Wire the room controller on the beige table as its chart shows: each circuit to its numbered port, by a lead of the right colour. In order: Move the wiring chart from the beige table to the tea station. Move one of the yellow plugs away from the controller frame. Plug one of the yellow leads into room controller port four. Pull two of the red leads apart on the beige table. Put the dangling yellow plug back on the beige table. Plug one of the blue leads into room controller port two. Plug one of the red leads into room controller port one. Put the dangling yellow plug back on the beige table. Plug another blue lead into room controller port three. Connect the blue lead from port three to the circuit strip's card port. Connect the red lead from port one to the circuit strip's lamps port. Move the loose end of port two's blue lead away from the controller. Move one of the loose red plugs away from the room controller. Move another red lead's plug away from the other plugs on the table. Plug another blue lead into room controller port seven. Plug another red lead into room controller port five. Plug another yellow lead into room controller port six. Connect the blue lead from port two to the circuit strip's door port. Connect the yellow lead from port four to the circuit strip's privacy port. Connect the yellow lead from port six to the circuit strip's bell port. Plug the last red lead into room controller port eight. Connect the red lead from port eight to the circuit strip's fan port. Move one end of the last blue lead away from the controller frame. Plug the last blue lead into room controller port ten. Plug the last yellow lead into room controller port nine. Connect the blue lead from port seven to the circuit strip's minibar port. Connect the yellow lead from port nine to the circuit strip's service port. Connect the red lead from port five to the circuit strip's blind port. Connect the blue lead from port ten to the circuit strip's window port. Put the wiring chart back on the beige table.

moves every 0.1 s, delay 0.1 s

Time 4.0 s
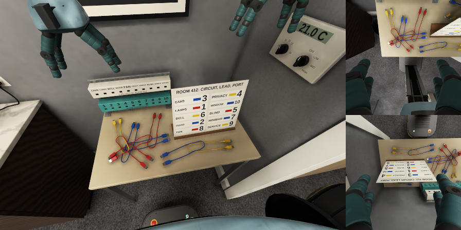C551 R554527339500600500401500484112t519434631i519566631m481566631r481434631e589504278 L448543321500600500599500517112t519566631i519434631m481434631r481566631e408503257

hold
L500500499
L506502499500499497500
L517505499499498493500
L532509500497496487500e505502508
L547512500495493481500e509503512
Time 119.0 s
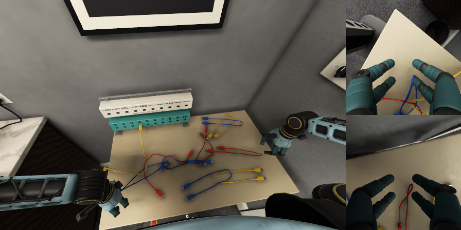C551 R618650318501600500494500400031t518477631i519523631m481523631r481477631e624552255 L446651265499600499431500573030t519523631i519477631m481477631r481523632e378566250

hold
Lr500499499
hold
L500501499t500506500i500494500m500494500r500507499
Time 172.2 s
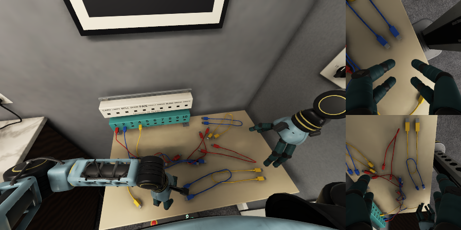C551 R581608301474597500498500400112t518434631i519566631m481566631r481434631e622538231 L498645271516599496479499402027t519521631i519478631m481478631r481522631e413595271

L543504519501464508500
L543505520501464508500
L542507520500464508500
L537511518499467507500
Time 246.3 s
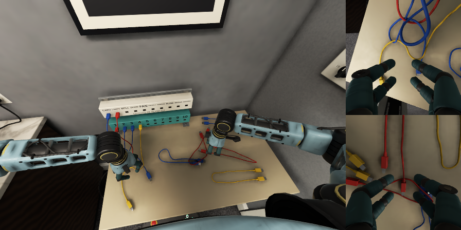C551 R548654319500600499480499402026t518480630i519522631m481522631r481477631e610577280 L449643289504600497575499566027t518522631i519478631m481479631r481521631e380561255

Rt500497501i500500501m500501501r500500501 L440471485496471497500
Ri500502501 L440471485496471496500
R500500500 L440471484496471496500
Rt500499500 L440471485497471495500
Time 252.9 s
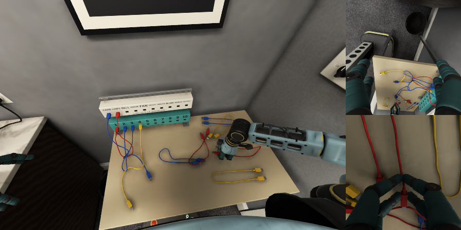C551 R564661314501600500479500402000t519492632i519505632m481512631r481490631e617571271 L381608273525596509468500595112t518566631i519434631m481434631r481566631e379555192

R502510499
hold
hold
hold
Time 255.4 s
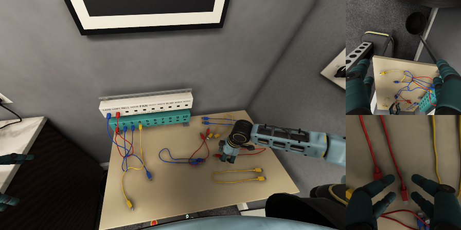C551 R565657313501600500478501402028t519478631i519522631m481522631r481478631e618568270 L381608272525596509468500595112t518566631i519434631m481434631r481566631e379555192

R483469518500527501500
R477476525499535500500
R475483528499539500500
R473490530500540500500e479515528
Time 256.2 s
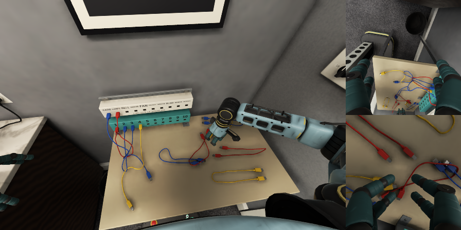C551 R550646331501600499414500449028t519478631i519522631m481522631r481478631e606577285 L381608272525596509468500595112t518566631i519434631m481434631r481566631e379555192

R479517523501529501500
R487520514501519500500
R494520506
R499513501501503500500
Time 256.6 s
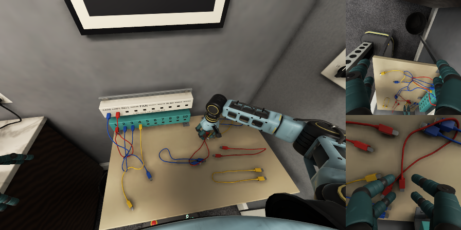C551 R543652338500600498402500479028t519478631i519522631m481522631r481478631e599582289 L381608272525596509468500595112t518566631i519434631m481434631r481566631e380555192

hold
R501501499
hold
hold
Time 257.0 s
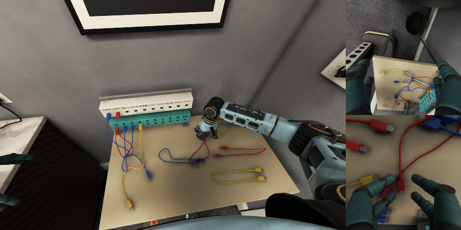C551 R543655338500600499402500480028t519478631i519522631m481522631r481478631e598583289 L381608272525596509468500595112t518566631i519434631m481434631r481566631e380555192

R502508500500496500500
R503515501500494500500
R503521501500493501500
R503521500501495501500
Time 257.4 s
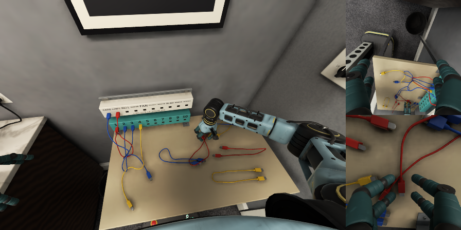C551 R543659339500600499403500475028t519478631i519522631m481522631r481478631e597584289 L381608272525596509468500595112t518566631i519434631m481434631r481566631e380555192

R502519499
R502514499501498500500
R501508499
R501504499
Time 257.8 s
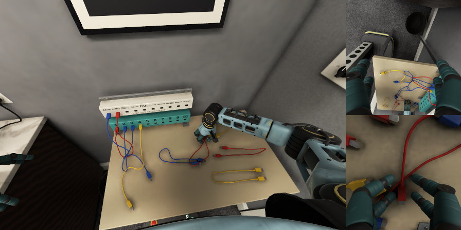C551 R544664339500600500404500472028t519478631i519522631m481522631r481478631e596586289 L381608272525596509468500595112t518566631i519434631m481434631r481566631e380555192

R501501499500500500500
hold
Rr500501501
R501501499t500504500i500496500m500496500r500504500
R501502496
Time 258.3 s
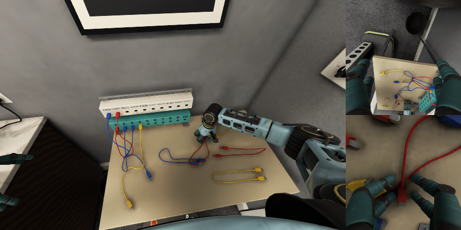C551 R544664339500600500404500472026t519479631i519521631m481521631r481479631e596586289 L381608272525596509468500595112t518566631i519434631m481434631r481566631e380555192

R502502493t500504500i500496500m500496500r500504500
Rt500504500i500496500m500496500r500504500
Rt500504500i500496500m500496500r500504500
Rt500504500i500496500m500496500r500504500
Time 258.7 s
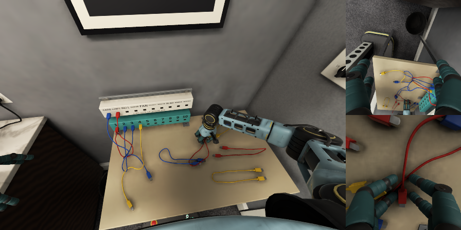C551 R544664338500600500404500472016t519484631i519516631m481516631r481481631e597586288 L381608272525596509468500595112t518566631i519434631m481434631r481566631e380555192

Rt500504500i500495500m500496500r500499500
Rt500504500m500496500
Rt500504500i500495500m500496500
Rt500504500i500495500m500496500r500499501
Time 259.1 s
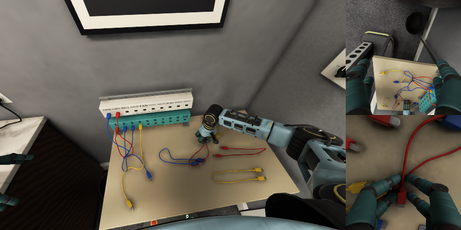C551 R544664338500600500404500472007t519489631i519512631m481512631r481481630e597586288 L381608272525596509468500595112t518566631i519434631m481434631r481566631e380555192

Rt500504500i500495500m500496500r500498501
Rt500504500i500494500m500501500
Rt500505500i500494500
R502502498t500505500i500493500
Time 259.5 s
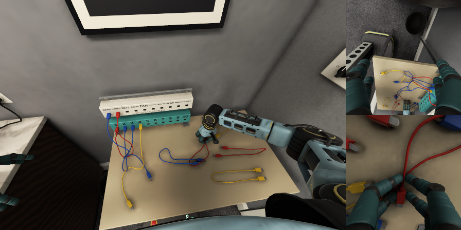C551 R544664338500600500404500472002t519492632i519509632m481512631r481480631e598586288 L381608272525596509468500595112t518566631i519434631m481434631r481566631e380555192

Rt500502499i500496498m500498499r500501500
R502503498t500513493i500480489m500482492r500517494
Rt500523487i500466478m500468482r500532485
Rt500529481i500458468m500462473r500540476
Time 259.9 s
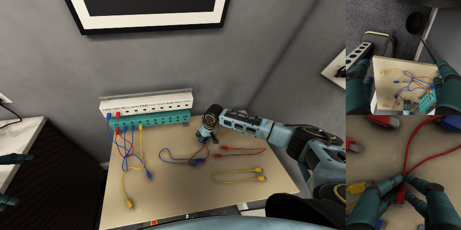C551 R544664337500600500404500472000t518492632i519509632m481508630r481482630e597586288 L381608272525596509468500595112t518566631i519434631m481434631r481566631e380555192

Ri500459468
R502500499m500464473
R502496499
R503489498500503500500
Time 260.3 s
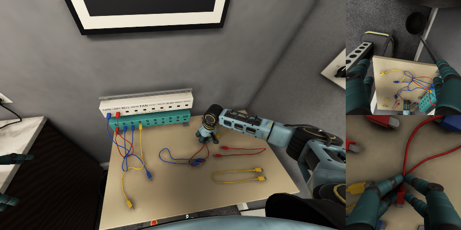C551 R544664337500600499404500472000t518492632i519508632m481508630r481482630e598586288 L381608272525596509468500595112t518566631i519434631m481434631r481566631e380555192

R504481495500509500500
R508476491500518500500
R511473487500529500500
R515473484499537500500
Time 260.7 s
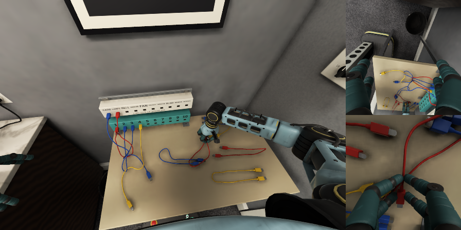C551 R546657335500600500401500490000t518492632i519508632m481508630r481482630e602583286 L381608272525596509468500595112t518566631i519434631m481434631r481566631e380555192

R517473483499541500500
R517475482499543500500
R515477480499543500500
R512481476499544500500e518484485
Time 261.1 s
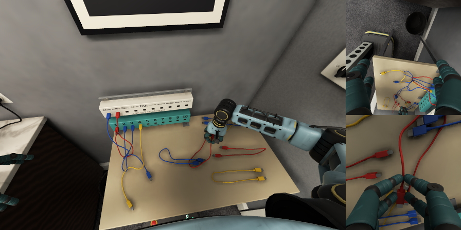C551 R551648329500600500408500539000t518492631i519508632m481508630r481482630e609578280 L381608272525596509468500595112t518566631i519434631m481434631r481566631e379555192

R507488470499543500500
R503494466499543500500
R500498463500543500500
R499500463500543500500
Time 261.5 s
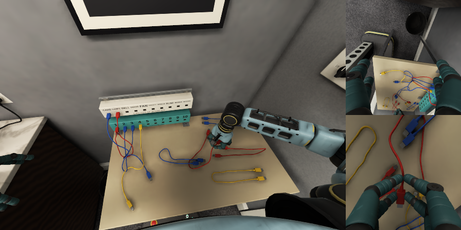C551 R553645318499600500439500579000t518492631i519508632m481508630r481482630e614574275 L381608272525596509468500595112t518566631i519434631m481434631r481566631e379555192

R498500462500543500500
R497501462499543501500
R495503461499543501500
R492507460499543501500
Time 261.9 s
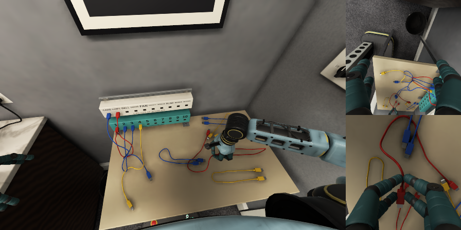C551 R552645305499600500486500599000t518493631i519508632m481508630r481482630e617572270 L381608272525596509468500595112t518566631i519434631m481434631r481566631e379555192

R485514457500543500500
R479520454500543500500
R475524453500543500500
R475525453499543501500
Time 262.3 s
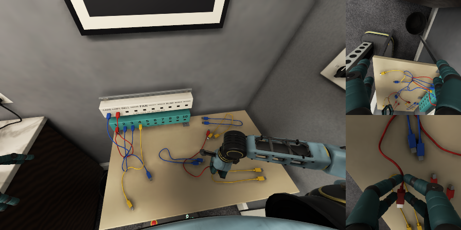C551 R545652291499600501536500593000t518493631i519507632m481508630r481482630e616578268 L381608272525596509468500595112t518566631i519434631m481434631r481566631e379555192

R477526454500542501500e487532493
R480525459500536500500e488529493
R486523471500525500500e489523493
R493520483500514500500
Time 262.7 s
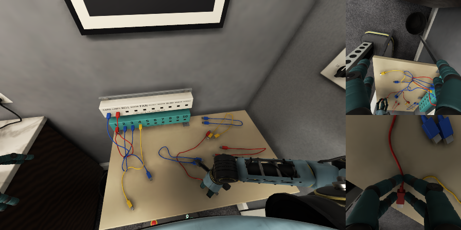C551 R538660277500600501572500569000t518493631i519507631m481508630r481482630e612588265 L381608273525596509468500595112t518566631i519434631m481434631r481566631e379555192

R497516492
R500512497
R501506499500501501500
R501503500
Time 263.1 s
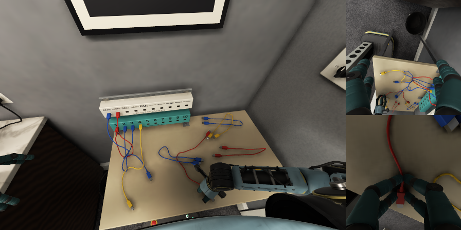C551 R537665275499600501576500565000t518493631i519507631m481508630r481482630e611590264 L381608273525596509468500595112t518566631i519434631m481434631r481566631e379555192

hold
R501502500500500500500
hold
hold
R501500500
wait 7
Ri500461469
Rt501520487i500470478m500472481r500531483
R501502500t501503496i500492493m500493495r500514495
Rt501488499i500512499m500511500r500499500
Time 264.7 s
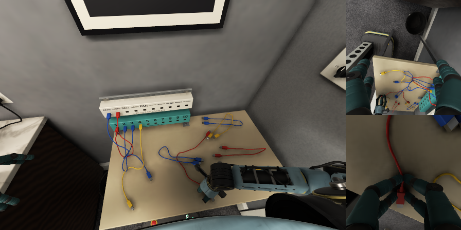C551 R537665275499600501576500565000t518492631i519507631m481508630r481482630e611590264 L381608272525596509468500595112t518566631i519434631m481434631r481566631e380555192

Rt501486500i500515500m500514501r500496501
Rt500485501i500517501m500514501r500495501
Rt500494501i500509501m500509501r500494501
Ri500503500m500507501
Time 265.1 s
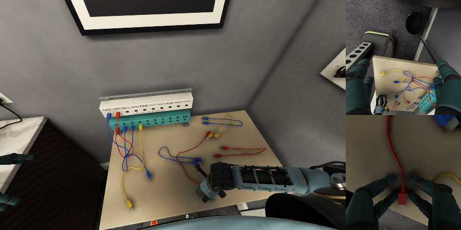C551 R537665275499600501576500565028t519477631i519521631m481520630r481481630e611590264 L381608272525596509468500595112t518566631i519434631m481434631r481566631e379555192

Rt500501500r500495501
Rt500502500i500496500m500497500r500503500
Rt500507498i500489497m500489497r500511497
R501500499t500511496i500483494m500482494r500518494
R500499499t500499501i500503501m500502501r500497501
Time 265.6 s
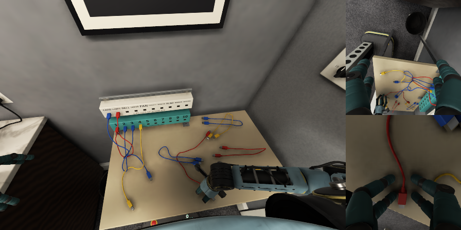C551 R537665275499600501576500565018t519482630i519516629m481517629r481484629e611590264 L381608272525596509468500595112t518566631i519434631m481434631r481566631e380555192

R500492499
R500486499i500512504m500508503r500490503
R500476501500499500500i500505501m500504501r500495501
R498468505500497500500t500499500m500501500r500499500
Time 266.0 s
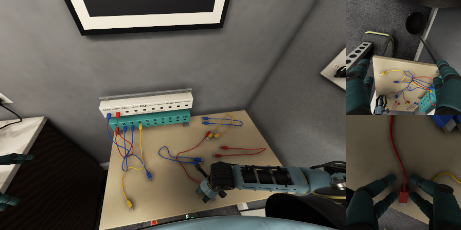C551 R537662275499600501576500565026t519479631i519521631m481521631r481478631e611589264 L381608272525596509468500595112t518566631i519434631m481434631r481566631e379555192

R493467517500491500500
R488470530500484500500
R486474540500474500500
R487478544500466500500
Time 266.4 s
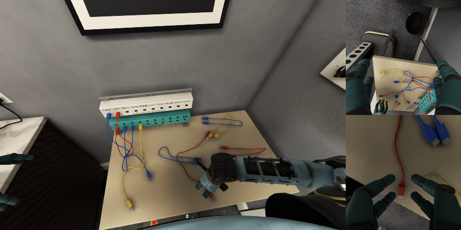C551 R534651282499600501568500574027t519479631i519522631m481522631r481478631e609589270 L381608273525596509468500595112t518566631i519434631m481434631r481566631e379555192

R486487549500461500500
R485496553500460500500
R485507553501462500500
R487515547501467500500e478503523
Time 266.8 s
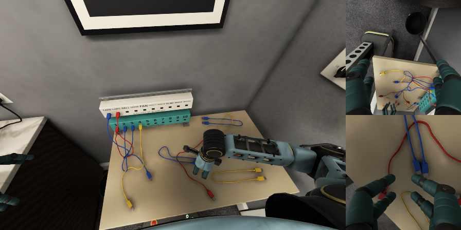C551 R529647299499600500528501596027t519479631i519522631m481522631r481478631e602590280 L381608272525596509468500595112t518566631i519434631m481434631r481566631e379555192

R491521532501477500500
R496522517
R500516505501495501500
hold
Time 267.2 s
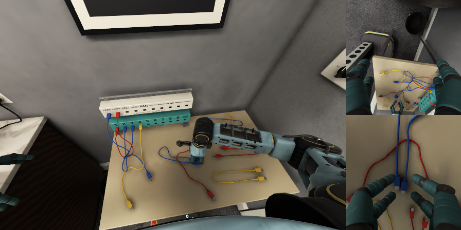C551 R526654310500600499503501600027t519479631i519522631m481522631r481478631e598591283 L381609272525596509468500595112t518566631i519434631m481434631r481566631e380555192

R501503499
hold
hold
R491499505501508500500
